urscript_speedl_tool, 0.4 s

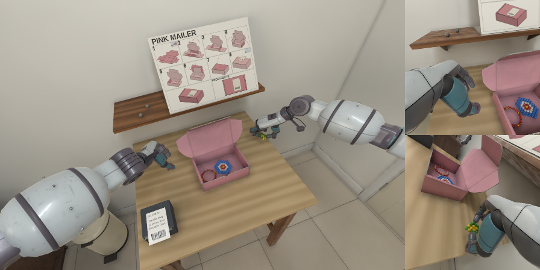R 238 711 655, -5 99 13, -97 -8 23, 18, tips 24 32 133, 26 84 135, 8 56 79. L -206 601 455, 39 90 19, 43 0 -90, 46, tips 22 -24 153, 30 -91 155, 6 -91 154. Base. Camera 1551, -8 71 70, 99 11 0

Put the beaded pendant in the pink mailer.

speedl(in_tool([0.164, 0.065, -0.104, 0.09, 0.18, -0.53]), a=5) # right
rq_move(249) # right
set_thumb([0.002, 0.003, -0.003]) # right
set_index([0.002, -0.004, -0.001]) # right
set_middle([0.000, 0.000, 0.000]) # right
speedl(in_tool([0.000, 0.000, 0.000, 0.00, 0.00, 0.00]), a=5) # left
rq_move(155) # left
set_thumb([0.000, 0.000, 0.000]) # left
set_index([0.000, 0.000, 0.000]) # left
set_middle([0.000, 0.000, 0.000]) # left
set_base([0.000, 0.000, 0.000])
